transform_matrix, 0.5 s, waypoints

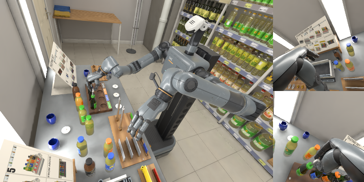R 689 -59 215, 0 0 -100, 96 -27 0, 5, tips 17 36 123, 24 58 125, 6 57 125, -13 42 57. L 558 378 378, 0 0 -100, -91 -42 0, 96, tips 17 13 122, 29 -106 123, 6 -107 125, -18 -107 121. Base. Camera 769 637 815, -39 -66 -64, -91 37 17
right matrix: 0.274 0.962 0.001 0.689 0.962 -0.274 -0.001 -0.059 0.000 0.001 -1.000 0.215; gripper: 0.005; thumb: 0.017 0.036 0.123; index: 0.024 0.058 0.125; middle: 0.006 0.057 0.125; ring: -0.013 0.042 0.057
left matrix: 0.418 -0.908 0.001 0.558 -0.908 -0.418 -0.001 0.378 0.001 -0.001 -1.000 0.378; gripper: 0.096; thumb: 0.017 0.013 0.122; index: 0.029 -0.106 0.123; middle: 0.006 -0.107 0.125; ring: -0.018 -0.107 0.121
base: 0.000 0.000 0.000

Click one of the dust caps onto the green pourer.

right matrix: 0.274 0.962 0.002 0.692 0.962 -0.274 0.000 -0.063 0.001 0.002 -1.000 0.201; gripper: 0.000; thumb: 0.020 0.055 0.116; index: 0.023 0.047 0.121; middle: 0.006 0.049 0.121
left matrix: 0.418 -0.908 -0.001 0.559 -0.908 -0.418 0.004 0.378 -0.004 -0.001 -1.000 0.377
